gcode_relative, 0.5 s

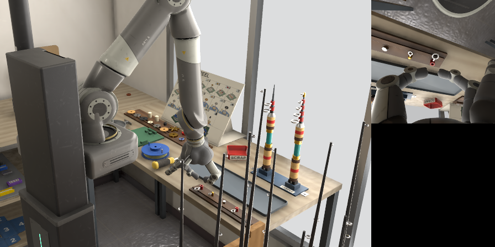R 408 -124 48, 25 5 -97, -20 98 0, 21, tips 0 -24 158, 30 125 157, 0 21 160, -30 124 157. Base. Camera -612 -1038 856, 66 64 -39, 70 -71 1

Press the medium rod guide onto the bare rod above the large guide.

G91 G1 X0.2 Y-0.1 Z-23.7
